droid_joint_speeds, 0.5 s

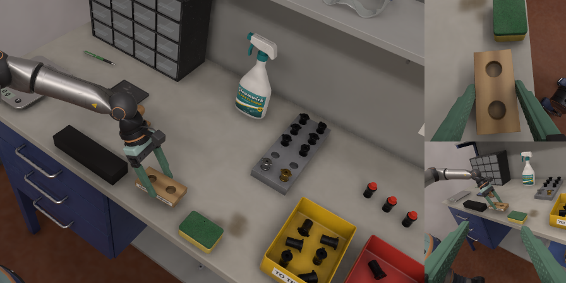R joints 38 33 -5 111 -72 87 -15, 406 -108 278, 4 96 -28, 94 -13 -31, 80. L joints 29 90 -40 109 -81 53 -27, 423 376 53, 37 -33 -87, -66 -75 1, 59. Torso joints 333. Camera 342 -280 917, 20 66 -72, 98 -18 11

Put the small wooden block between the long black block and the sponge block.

[0.00, 0.00, 0.00, 0.00, 0.00, 0.00, 0.00, 0.00, -0.12, 0.06, -0.13, 0.08, 0.01, -0.23, -0.13, 0.38, 0.000]
